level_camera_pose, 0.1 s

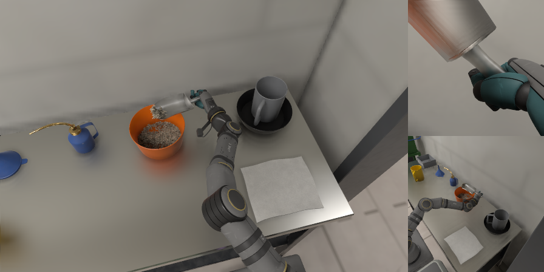R -30 833 697, -48 63 61, -13 -74 66, 0, tips 34 70 71, 16 34 53, 3 38 58. Camera 963, 0 84 54, 100 0 0
R493708424452563561487426566000t500500500i500500500m500500500

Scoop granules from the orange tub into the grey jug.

R509708421463567565503431573000i500504497m500502497
